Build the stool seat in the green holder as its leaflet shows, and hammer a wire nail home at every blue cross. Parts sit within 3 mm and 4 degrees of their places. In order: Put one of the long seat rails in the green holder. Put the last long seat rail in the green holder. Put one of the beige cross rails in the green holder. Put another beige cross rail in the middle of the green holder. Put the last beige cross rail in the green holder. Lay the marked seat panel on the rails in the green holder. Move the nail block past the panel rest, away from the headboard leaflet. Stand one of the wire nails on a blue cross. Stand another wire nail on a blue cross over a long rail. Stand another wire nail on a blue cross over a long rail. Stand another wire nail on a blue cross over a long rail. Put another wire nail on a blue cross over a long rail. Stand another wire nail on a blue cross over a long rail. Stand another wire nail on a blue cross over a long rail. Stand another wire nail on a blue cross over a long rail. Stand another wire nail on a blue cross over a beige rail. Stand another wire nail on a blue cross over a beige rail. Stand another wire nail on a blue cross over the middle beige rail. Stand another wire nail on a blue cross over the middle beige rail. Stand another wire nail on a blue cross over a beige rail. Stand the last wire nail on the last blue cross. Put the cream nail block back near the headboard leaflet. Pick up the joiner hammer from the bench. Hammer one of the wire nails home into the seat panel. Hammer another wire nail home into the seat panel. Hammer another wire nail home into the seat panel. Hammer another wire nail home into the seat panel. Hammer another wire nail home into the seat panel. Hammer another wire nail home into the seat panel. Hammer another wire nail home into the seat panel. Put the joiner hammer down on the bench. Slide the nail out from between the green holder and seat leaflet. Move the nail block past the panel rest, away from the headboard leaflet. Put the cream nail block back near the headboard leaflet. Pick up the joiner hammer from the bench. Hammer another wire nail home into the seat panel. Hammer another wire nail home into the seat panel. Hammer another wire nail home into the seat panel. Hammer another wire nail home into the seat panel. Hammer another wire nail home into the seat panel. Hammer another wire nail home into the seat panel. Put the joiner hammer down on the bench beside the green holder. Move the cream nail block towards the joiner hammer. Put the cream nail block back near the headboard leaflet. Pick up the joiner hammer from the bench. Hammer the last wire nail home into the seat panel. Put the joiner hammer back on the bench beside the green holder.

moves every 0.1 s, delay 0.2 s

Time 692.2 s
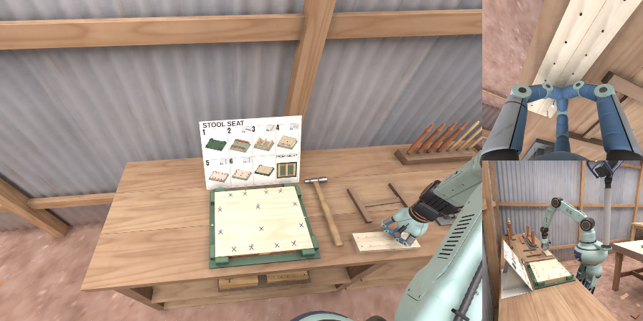C548 R639685331500600500493500600000t500495631i506503632m493503632e605548302 E495548

hold
R500502500
hold
R500501500
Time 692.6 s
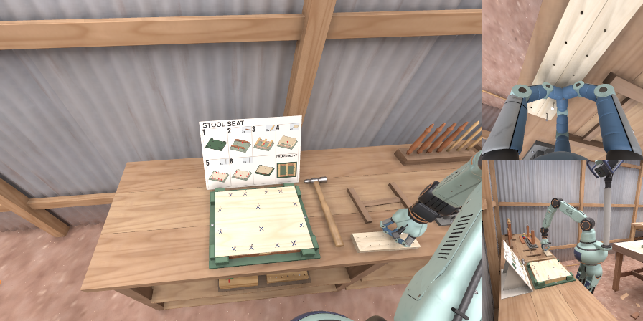C548 R639686331500600500493500600000t500495631i506503632m493503632e605549302 E495548

hold
hold
hold
Rt500505496i491495493m509495493
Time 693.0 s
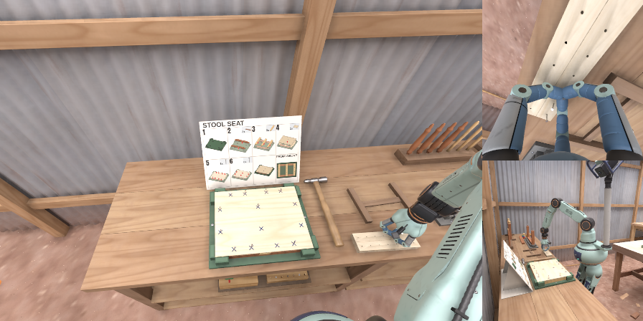C548 R639687331500600500493500600000t500495631i506503632m493503632e605549302 E495548

Rt500498501i500501501m500501501
Rt500491501i506504501m495504501
hold
Ri505504500m495503500
Ri502502500
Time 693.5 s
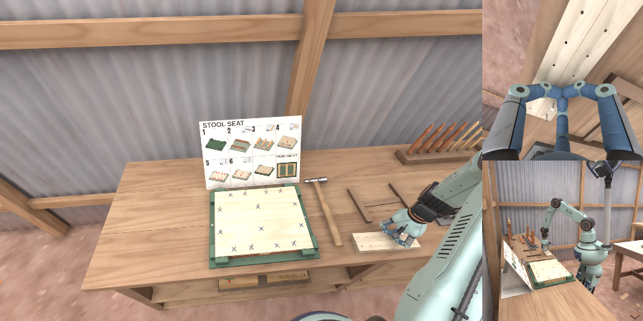C548 R639687331500600500493500600004t500490632i509505632m491505633e605549302 E495548

Rm499501500
hold
Rt500505500i496497500m504497500
Rm504497500
Ri496497500m504497500
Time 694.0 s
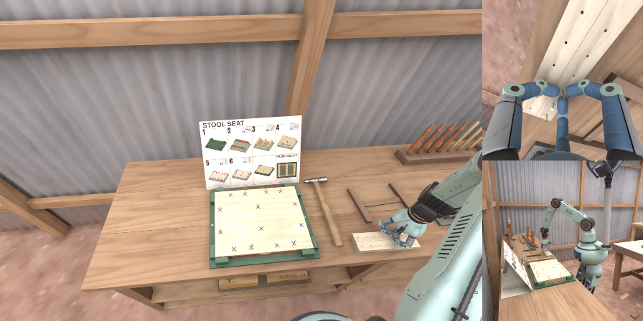C548 R639687331500600500493500600012t500486632i512507632m488507633e605549302 E495548

Rt500504500i496498500m505497500
Rt500504500i496498500m505498500
Rt500504500i496498500m504498500
Rt500500499i498499498m502499498
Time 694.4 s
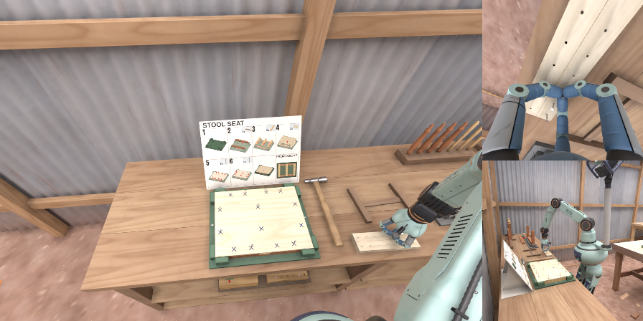C548 R639687331500600500493500600002t500491632i508504633m492504633e605549302 E495548

Rt500501498i496498496m504498496
hold
hold
Rt500503497i494497495m506498495
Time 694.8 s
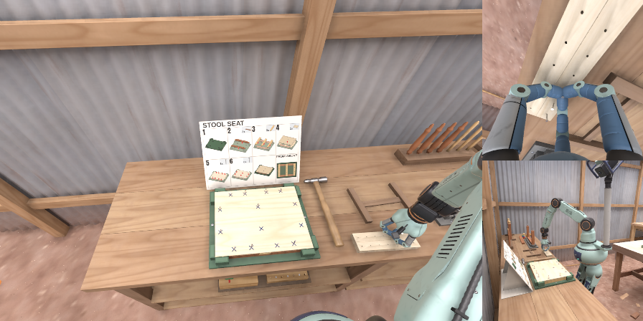C548 R639687331500600500493500600000t500492633i507504633m493503634e605549302 E495548

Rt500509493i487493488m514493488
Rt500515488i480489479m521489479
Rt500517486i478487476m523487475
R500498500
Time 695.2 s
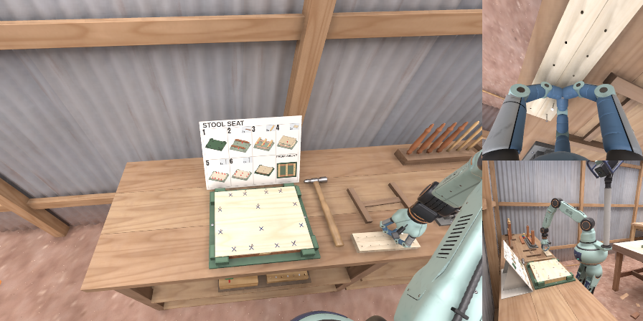C548 R639687331500600500493500600000t500493631i506503631m494503632e605549302 E495548

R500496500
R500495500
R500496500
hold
